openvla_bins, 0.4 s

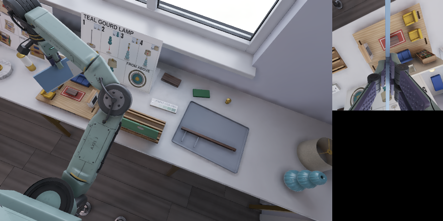R -431 -186 741, -13 43 89, -72 -66 22, 5. Base. Camera 911, 12 -43 -90

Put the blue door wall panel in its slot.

60 98 133 135 105 78 0 128 128 128
